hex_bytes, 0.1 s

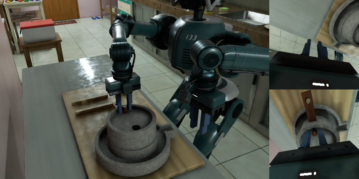R -50 469 722, 0 100 0, 92 0 40, 25. L 163 414 533, 1 100 0, -56 1 83, 23. Base. Camera 637, -1 48 88, 100 3 0

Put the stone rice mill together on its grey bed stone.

800800800800800800C4A800800800800800800C9F800800800
